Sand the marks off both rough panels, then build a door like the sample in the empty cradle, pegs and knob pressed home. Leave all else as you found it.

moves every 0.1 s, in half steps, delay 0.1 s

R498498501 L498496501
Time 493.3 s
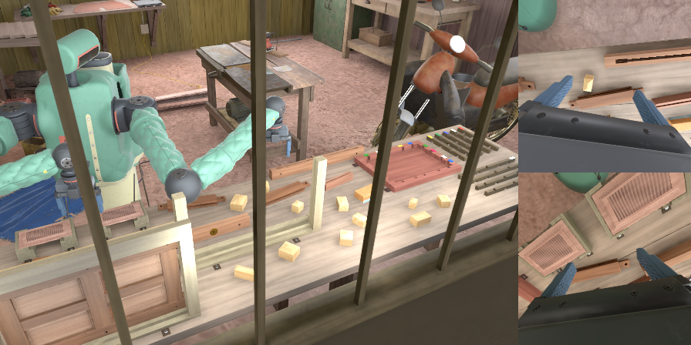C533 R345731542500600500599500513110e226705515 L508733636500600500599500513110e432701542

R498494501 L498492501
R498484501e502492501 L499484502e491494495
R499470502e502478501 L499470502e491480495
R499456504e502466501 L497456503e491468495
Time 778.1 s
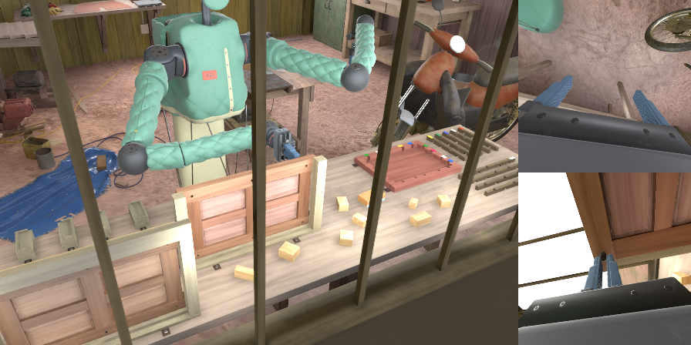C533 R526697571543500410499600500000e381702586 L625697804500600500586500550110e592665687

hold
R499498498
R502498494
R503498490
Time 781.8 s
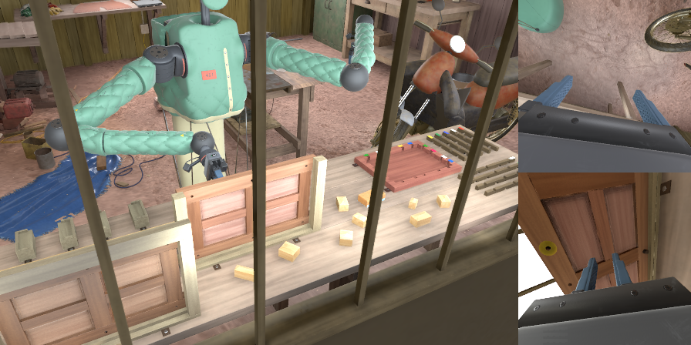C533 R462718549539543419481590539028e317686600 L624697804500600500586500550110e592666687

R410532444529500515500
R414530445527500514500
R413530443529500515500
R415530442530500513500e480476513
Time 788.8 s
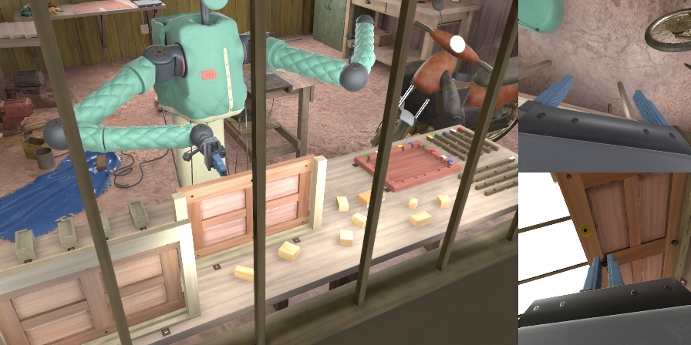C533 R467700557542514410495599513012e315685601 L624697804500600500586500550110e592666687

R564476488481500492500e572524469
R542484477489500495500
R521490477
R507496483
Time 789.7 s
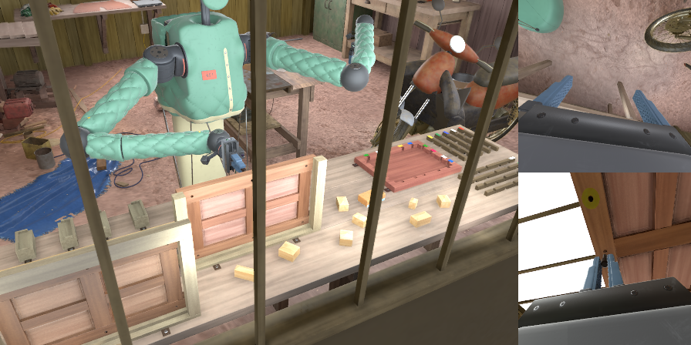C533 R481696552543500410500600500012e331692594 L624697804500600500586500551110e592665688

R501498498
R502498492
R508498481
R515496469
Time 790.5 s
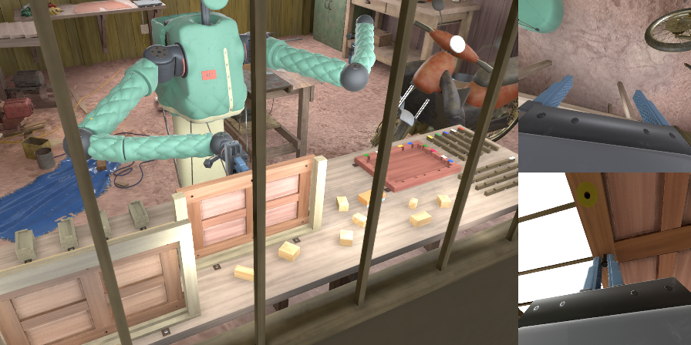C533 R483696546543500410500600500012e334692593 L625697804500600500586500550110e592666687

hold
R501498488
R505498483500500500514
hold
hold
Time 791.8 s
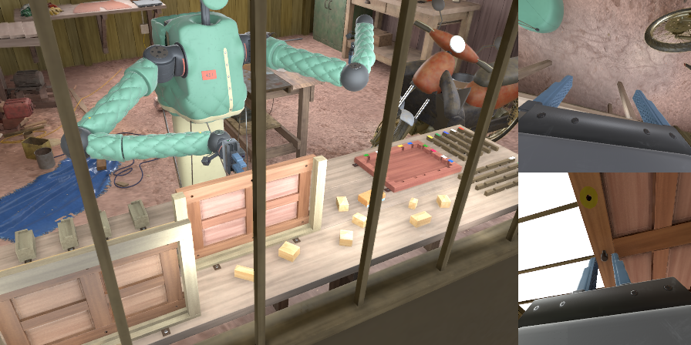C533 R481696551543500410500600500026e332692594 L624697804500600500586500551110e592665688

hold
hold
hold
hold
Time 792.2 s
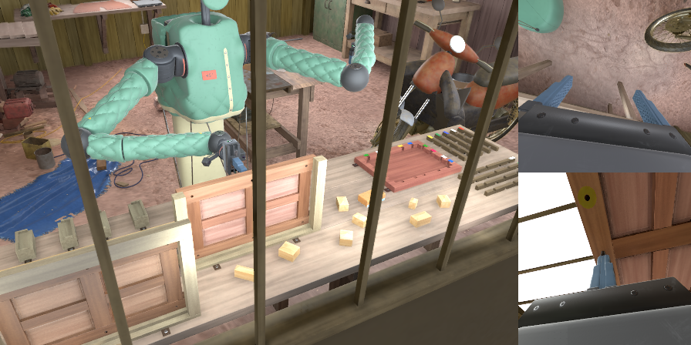C533 R482697550543500410500600500000e332692594 L625697804500600500586500550110e592666687

R500498500
R502498494
R503498490
R504498487
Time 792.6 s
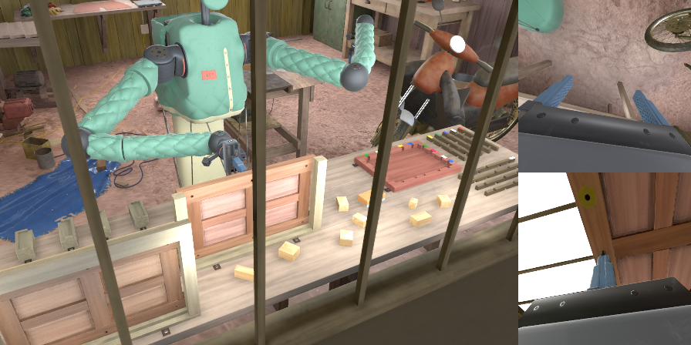C533 R482697550543500410500600500000e332692593 L625697804500600500586500550110e592666687

R506498485
R507496483
R509496478
R511498470
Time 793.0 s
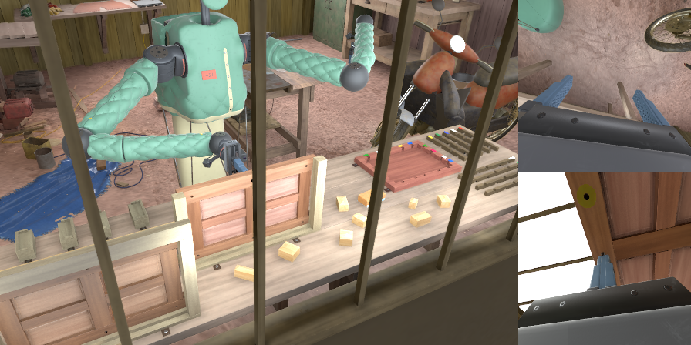C533 R482697549543500410500600500000e333692593 L624697804500600500586500550110e592666687

R515500465
R517500463
R516498467
R516496467
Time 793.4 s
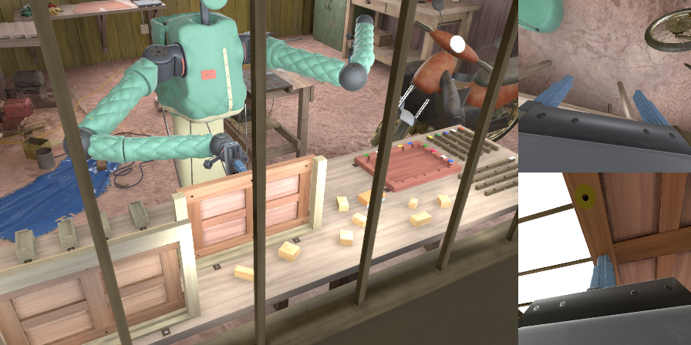C533 R483697546542500409500600500000e334693593 L624697804500600500586500550110e591666687

R518496466
R518496468
hold
hold
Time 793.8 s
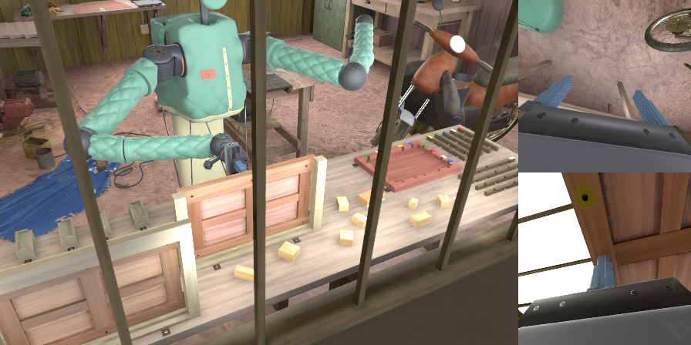C533 R483697545542500409500600501000e335693593 L624696804500600500586500550110e591666687

hold
R516496473e517494492
R512496481e514494494
R506498495e505496497
R495498509502498501500
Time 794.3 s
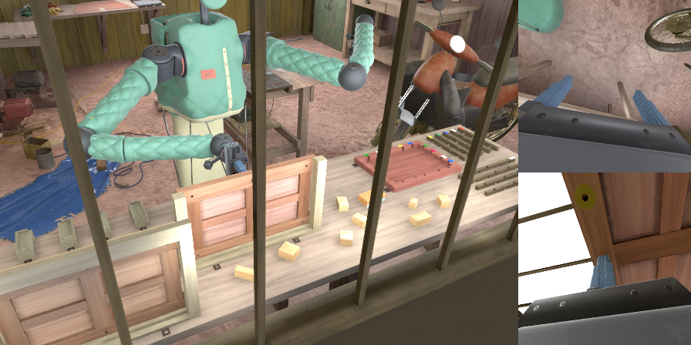C533 R483697545542500409500600500000e335692592 L624697804500600500586500550110e591666686

R473506521507498504500
R444512527513500506528
R417518521518500509500
R401528504526500512500
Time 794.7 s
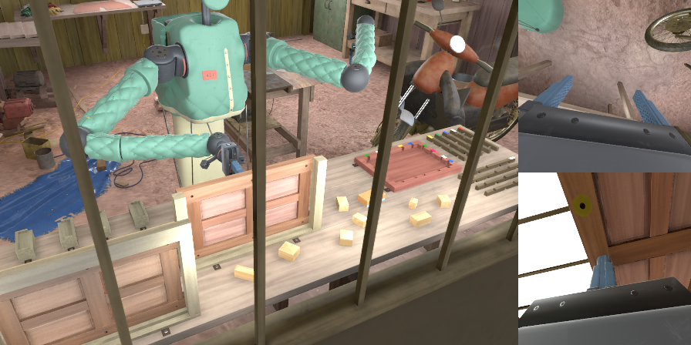C533 R479699548542506410498600506000e329691595 L625697803500600500586500550110e592666687

R398536487530500513500e416456538
R404540474531498515500e424454538
R409542463531500515500e433460537
R411542455531500515500
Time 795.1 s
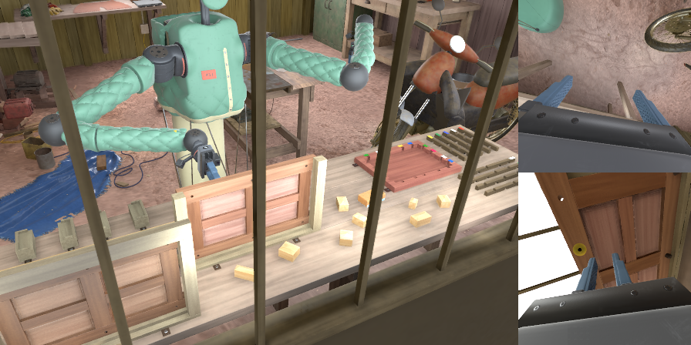C533 R457707546541528413488596526028e309681604 L624696804500600500586500551110e592665688

R415540450531500513500
R418536447531500513500
R423534442531500515500
R425536436531500515500
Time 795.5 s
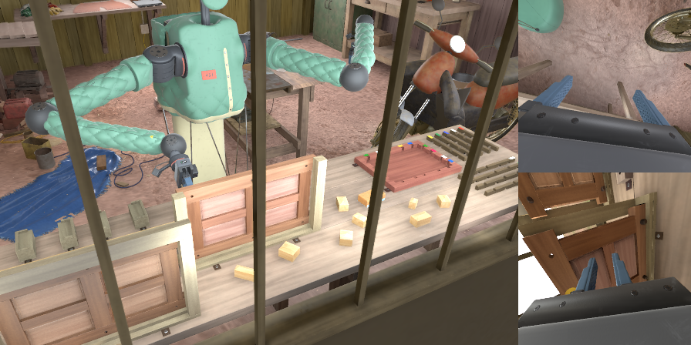C533 R438716535537552423478586547028e297674612 L624697804500600500586500550110e592666687

R426536432531500515500
R430534432529500515500e509488490
R435534431530500513500
R435532429530500513500
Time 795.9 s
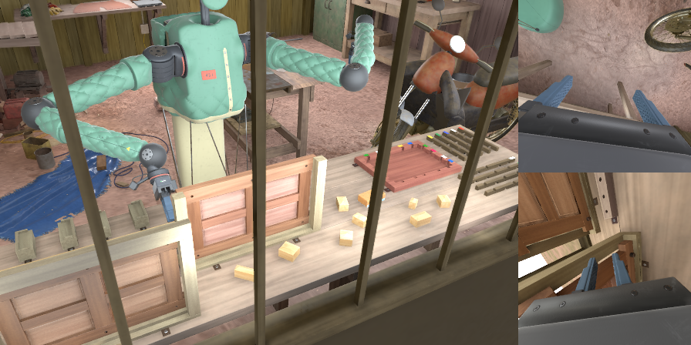C533 R422725520530572437469570565028e295671614 L624697804500600500586500550110e592666687

R437532431527500514500
R437530429527500514500
R438530428527500514500
R439530430527500514500e556506458
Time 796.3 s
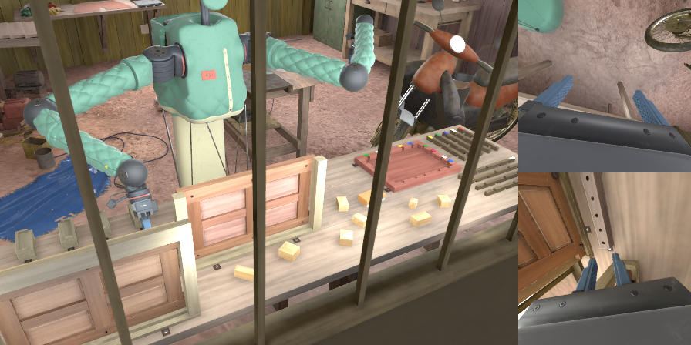C533 R408733503522586454463551578028e299671610 L624696804500600500586500550110e592666687

R437530429527502514500
R435526429527502514500
R432528432527500514500
R430528434527500514500
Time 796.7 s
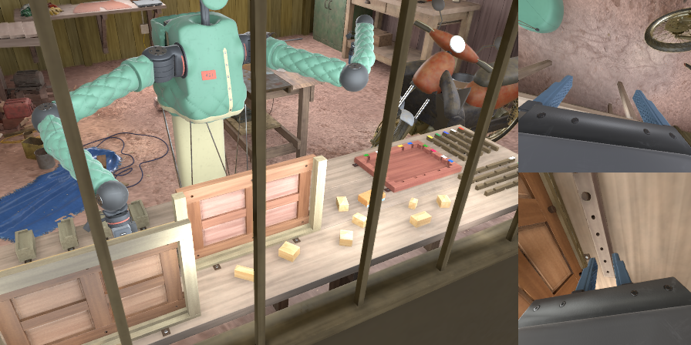C533 R394740487513596474459529586028e310672602 L624697804500600500586500550110e592666687

R431528438527500514500
R435526445525500514500e612512445
R452518463517500511500
R468506480510502509500
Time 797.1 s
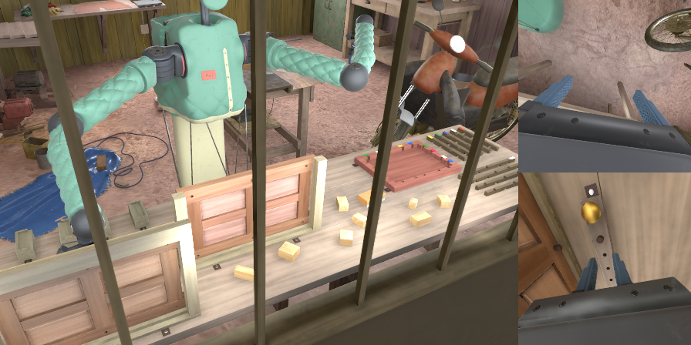C533 R380748473504600495457506590028e328675592 L624696804500600500586500550110e592665688

R483500495505502506500
R494496500501500502500
hold
hold
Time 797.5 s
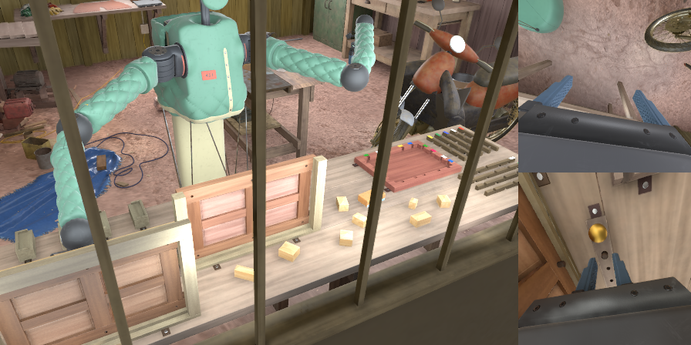C533 R375749470500600500457500590028e334675589 L624696804500600500586500550110e592665688

hold
hold
R503494503
R505492504
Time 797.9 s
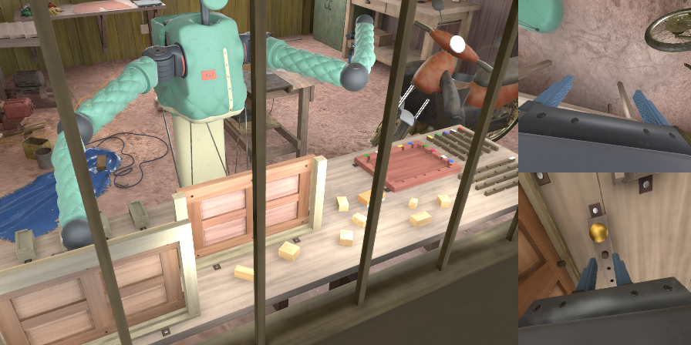C533 R375749470500600500457500590028e335675589 L624697804500600500586500550110e592665688

hold
hold
R501496504
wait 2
R501502504
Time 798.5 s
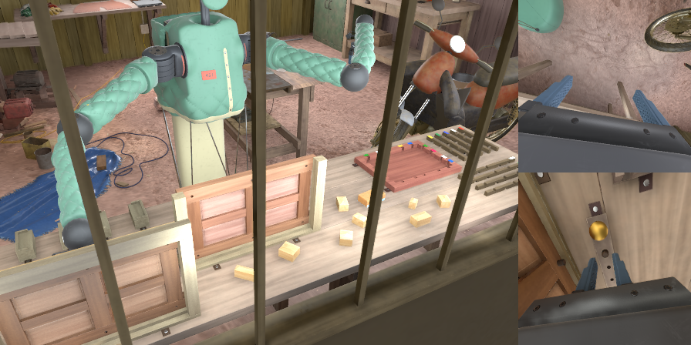C533 R376749470500600500457500590028e335675589 L624696804500600500586500550110e592665688

R501512504
R499522504
R499526504
R499522502
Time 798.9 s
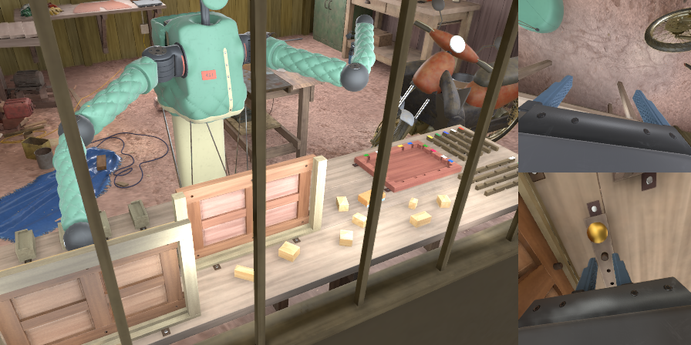C533 R376753470500600500457500590028e335677589 L624697804500600500586500550110e592665688

R499514502
R501502504
hold
hold
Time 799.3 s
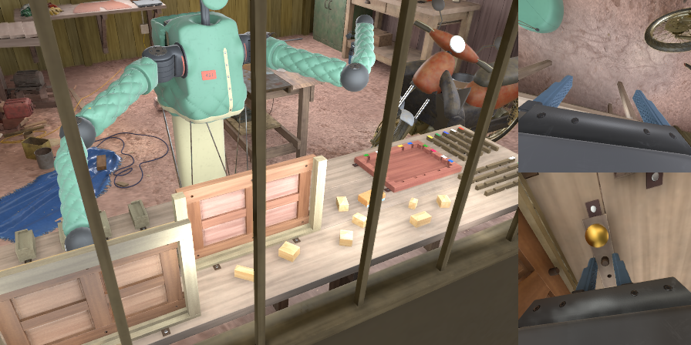C533 R376757470500600500457500590028e336679589 L624696804500600500586500550110e592665688

R499496504500500500472
hold
R501496502
hold
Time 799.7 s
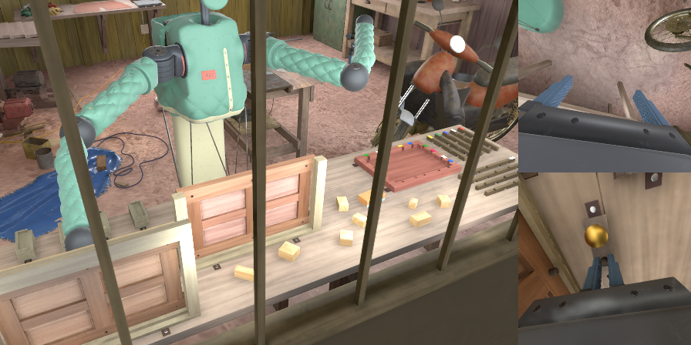C533 R376757470500600500457500590012e336679589 L624696804500600500586500550110e592665688

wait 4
R501494504
hold
hold
R501486504
R501476504
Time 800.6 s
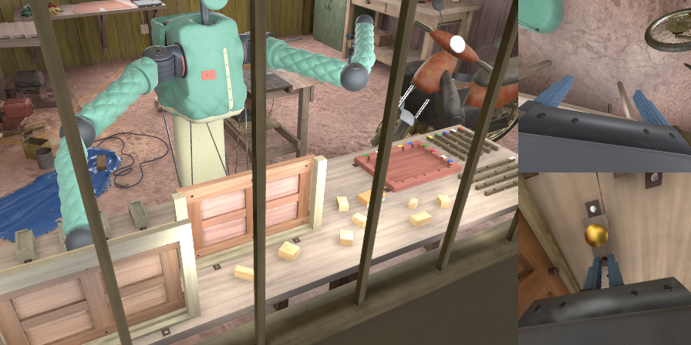C533 R376756470500600500457500590012e336679589 L624696804500600500586500550110e592665688

R501462504
R501452504
R501448502496500499500
R505448504494500498500e502480499
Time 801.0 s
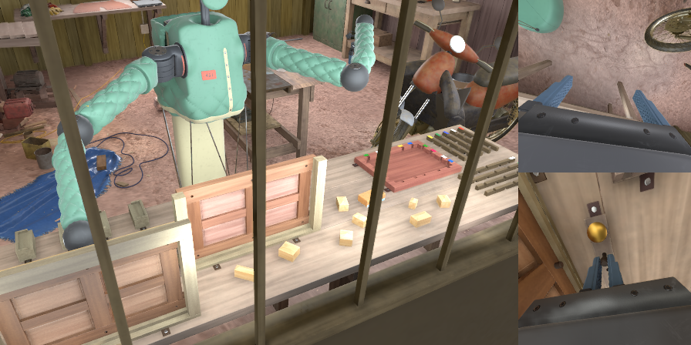C533 R376750470500600500457500590012e334676590 L624696804500600500586500550110e592665688

R508458509487500494500
R511468514478500489500
R516474523471500485500
R523474534465500484500
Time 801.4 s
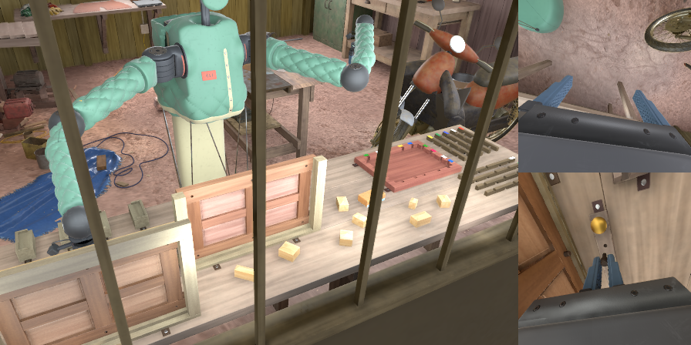C533 R377742471504599490457510590012e325672593 L624697804500600500586500550110e592666688

R529472542466500482500
R533470549466500482500
R541464560466500482500
R543462565467498484500
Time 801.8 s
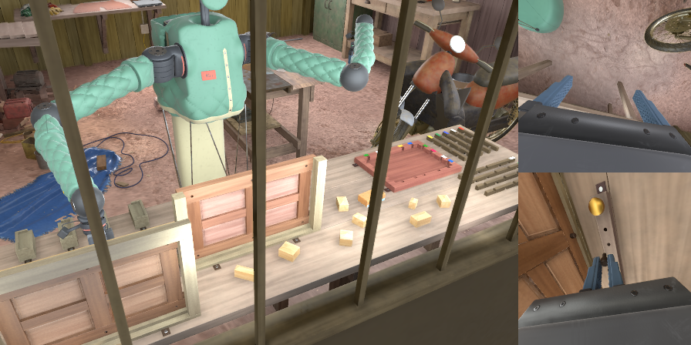C533 R383736479516592465461538583012e305671605 L624696804500600500586500551110e592666688

R546458570465498484500
R549454575466500482500
R550454577466500482500
R553452580465498484500
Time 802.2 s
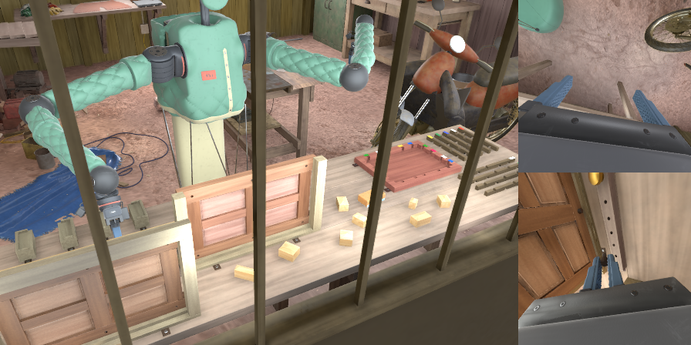C533 R393728494527578443467563570012e291669617 L624696804500600500586500550110e592666688

R557450581465498484500
R560446580465500484500
R561448576465500484500
R562448574465500484500e497502503
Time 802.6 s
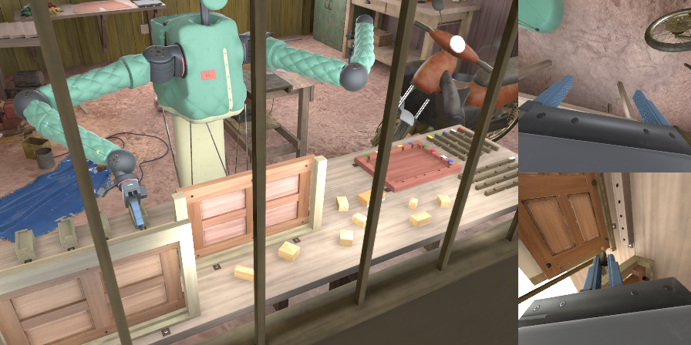C533 R405718511535557426475582551012e283668625 L624696804500600500586500551110e592666687

R565446571465500484500
R564446565465500484500
R565448561463498483500
R564448552465500484500
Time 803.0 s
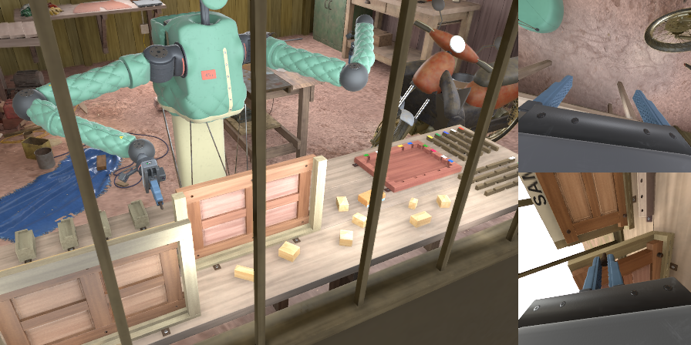C533 R418707526541532414486595529012e282669626 L624697804500600500586500550110e592666687

R562454539467500484500
R557458525471500485500
R545470503480500490500e540522462
R533482487489500495500e535514466
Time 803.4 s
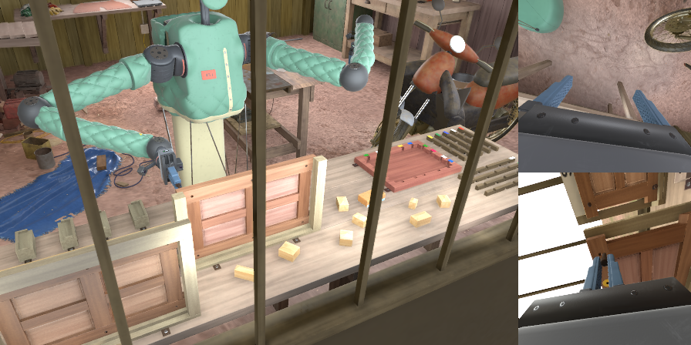C533 R431698535543506410498600505012e288675620 L624697804500600500586500550110e591666687

R520490481494500498500e528514475
R510496486
R502496494
R500496500
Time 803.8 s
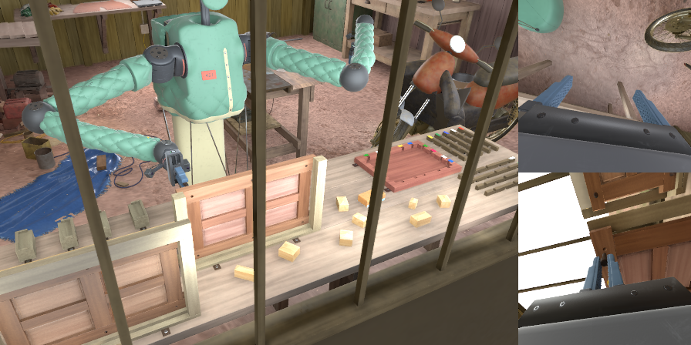C533 R437696531543500410500600500012e293677616 L624697804500600500586500550110e592666687

hold
hold
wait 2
R499498502
R498498501
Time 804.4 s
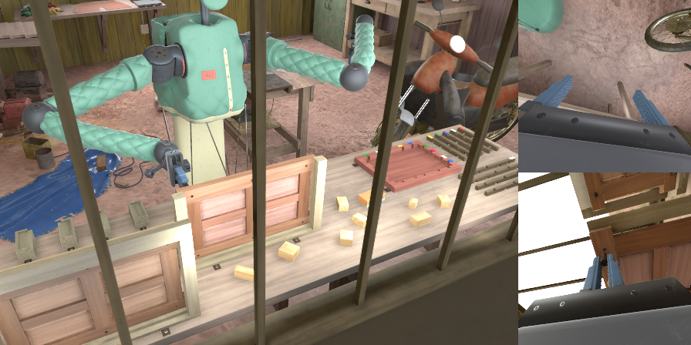C533 R437696531543500410500600500012e293677616 L624697804500600500586500550110e592666687

hold
hold
hold
R504498495
R508498486
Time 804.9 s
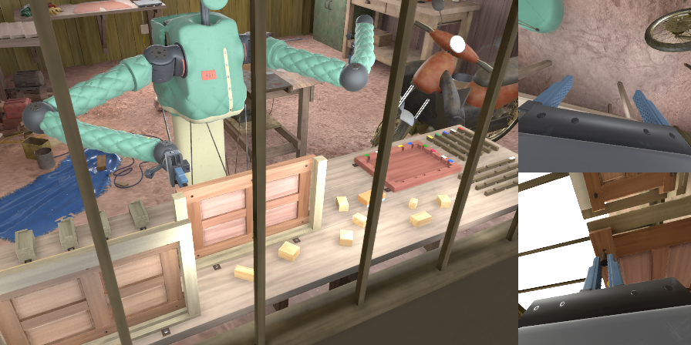C533 R436696531543500410500600500012e293677616 L624697804500600500586500550110e592666687

R516496475
R517496470
R510496480
R504496495
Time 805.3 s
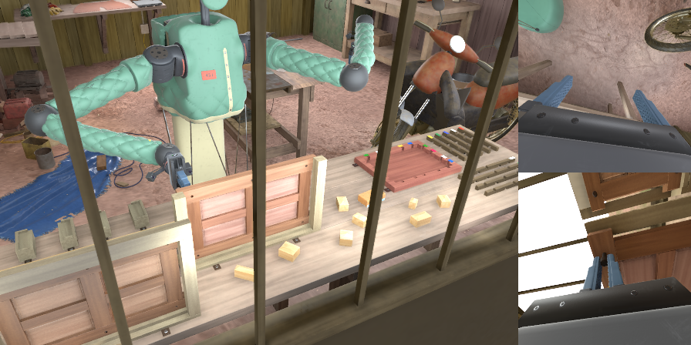C533 R439696525543500410500600500012e296678613 L624697804500600500586500550110e592666687

hold
hold
R496496513
R491496522
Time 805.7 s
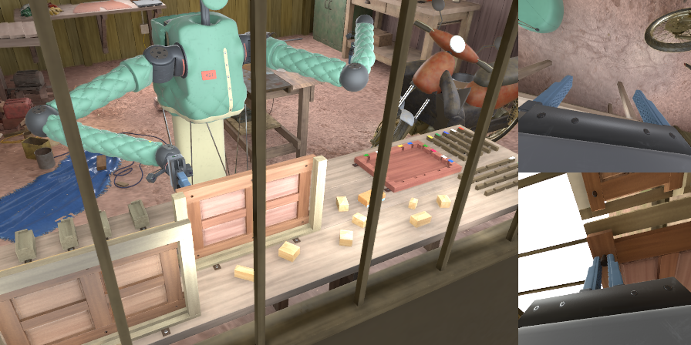C533 R439696524543500410500600500012e296678613 L624697804500600500586500550110e592666687

R493496517
R498496506
R505496489
R510496480
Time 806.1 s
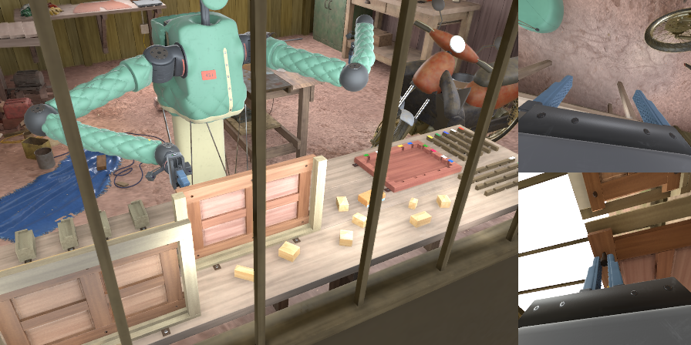C533 R438696527543500410500600500012e295678614 L624697804500600500586500551110e592666687

R508496486
hold
hold
R506496487
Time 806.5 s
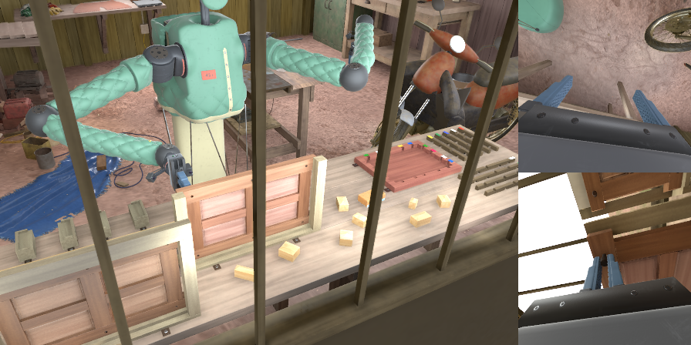C533 R439696525543500410500600500012e296679613 L624697804500600500586500550110e591666687

R507496483500500500514
R507496483
hold
hold
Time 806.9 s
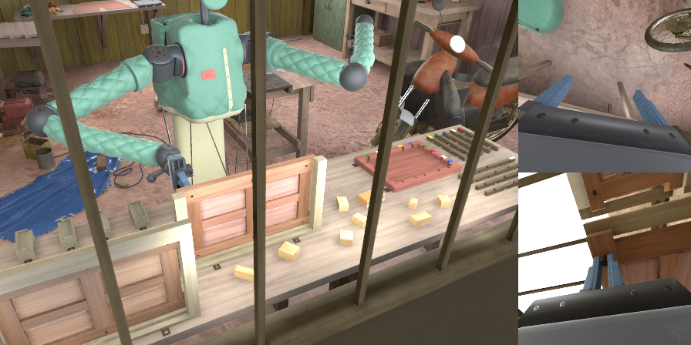C533 R440696523543500410500600500020e297679612 L624697804500600500586500550110e591666687

R497496510
R484496535
R474498553
R480498540
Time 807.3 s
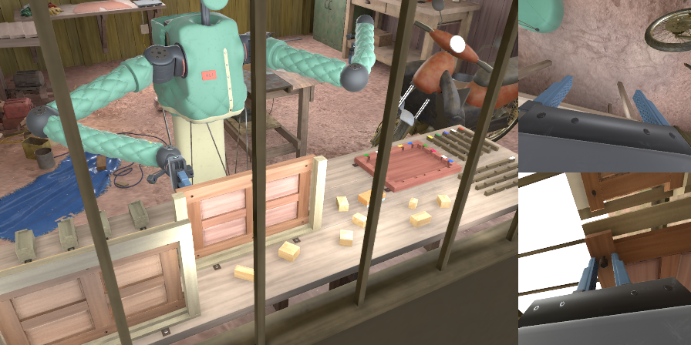C533 R439696524543500410500600500026e296679613 L624697804500600500586500550110e592666687

hold
hold
R502500501500500500474
hold
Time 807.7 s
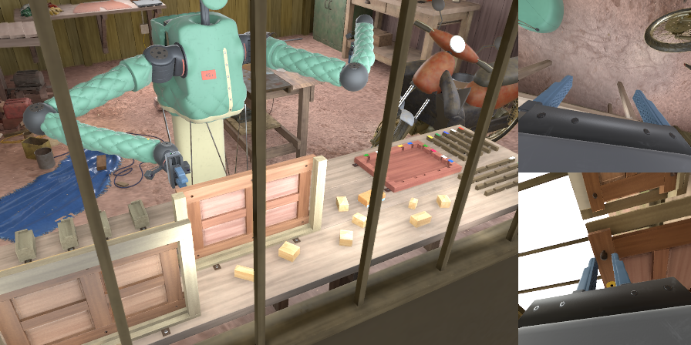C533 R437697529543500410500600500026e293678616 L624697804500600500586500551110e592666687

hold
hold
R501496502
R502498499
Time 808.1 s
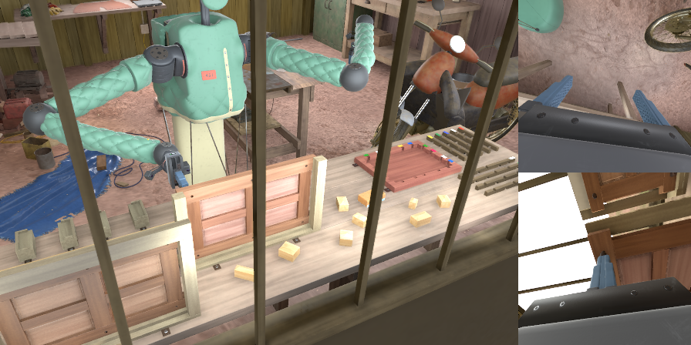C533 R437697529543500410500600500000e293678616 L624697804500600500586500550110e592666687

R503498497
R504496493
R507496490
R508496488
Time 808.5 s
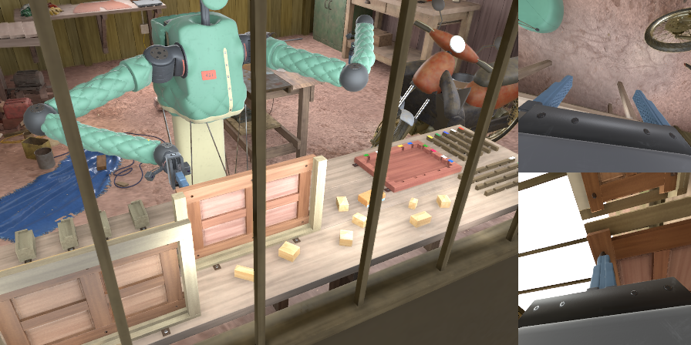C533 R437697528543500410500600500000e294678615 L624697804500600500586500550110e592666687

R506496487
R506496487
R509496482e520502483
R511496476
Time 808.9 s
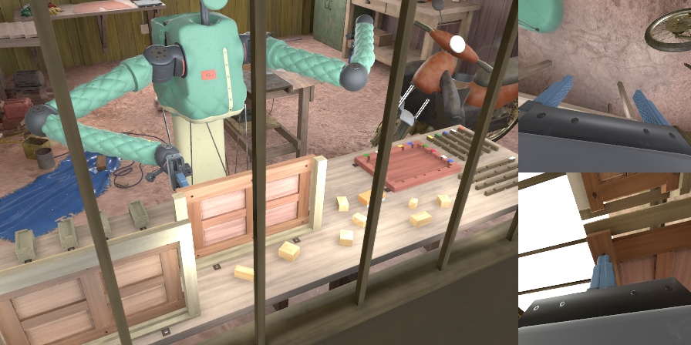C533 R438697526543500410500600500000e295679614 L624696804500600500586500550110e592666687

R514496473
R514498475
R502498501500500500510
R501498502500500500505
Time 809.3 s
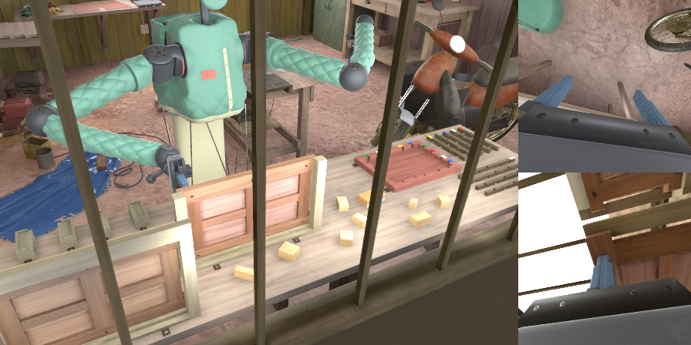C533 R439697524543500410500600500000e297679613 L624697804500600500586500550110e591666687

R502498501
hold
hold
hold
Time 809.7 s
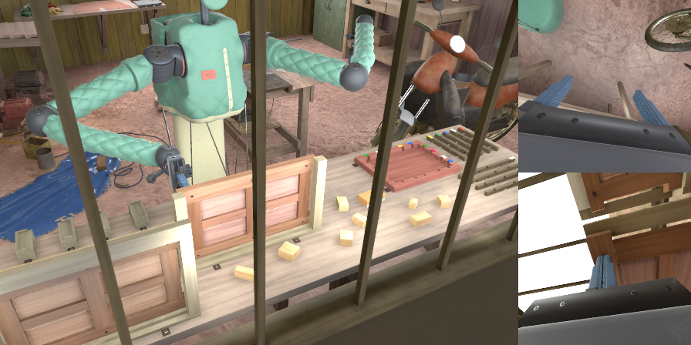C533 R439697524543500410500600500000e297679613 L624697804500600500586500551110e592666687

hold
R501498502
R498498506
hold
R499496504
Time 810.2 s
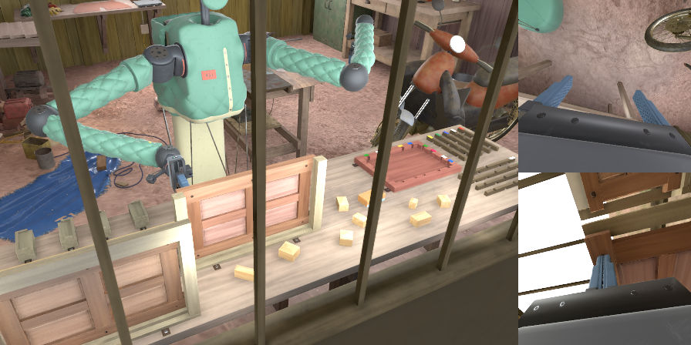C533 R439697524543500410500600500000e296679613 L624697804500600500586500550110e592666687

R499496502
R502496501
R504496495
R505496491
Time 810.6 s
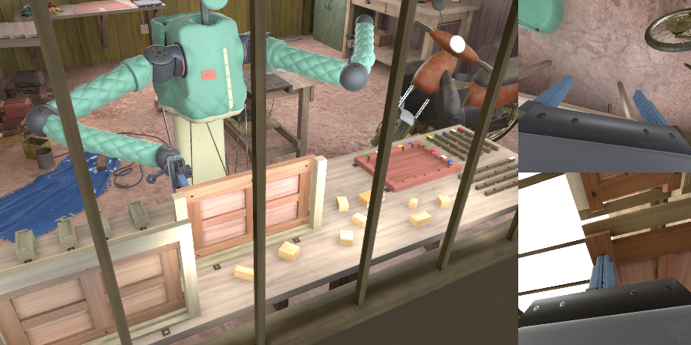C533 R439697524543500410500600500000e296679613 L624697804500600500586500550110e592666687

R508496486
R510496480
R512496474
R513496470
